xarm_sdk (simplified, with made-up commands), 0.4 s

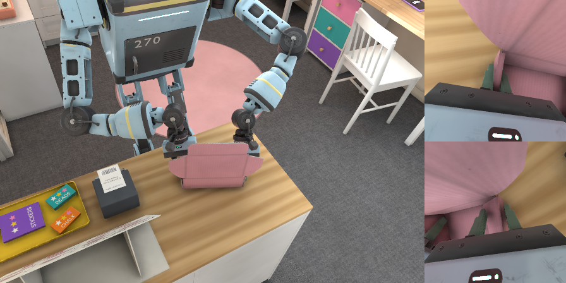R 498 -73 55, 53 -2 -85, -35 -92 -19, 38. L 575 114 24, 59 -23 -78, -37 -93 0, 9. Base. Camera 1114 -348 1034, -55 33 -77, 44 90 7
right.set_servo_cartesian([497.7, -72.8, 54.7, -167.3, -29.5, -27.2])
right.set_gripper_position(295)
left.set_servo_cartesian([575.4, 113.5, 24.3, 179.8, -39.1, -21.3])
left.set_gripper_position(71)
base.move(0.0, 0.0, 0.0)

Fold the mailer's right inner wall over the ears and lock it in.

right.set_servo_cartesian([495.7, -78.6, 25.6, -183.0, -31.2, -19.1])
right.set_gripper_position(255)
left.set_servo_cartesian([576.7, 114.0, 23.8, 179.9, -40.0, -21.3])
left.set_gripper_position(57)
base.move(-0.1, 0.0, 0.0)
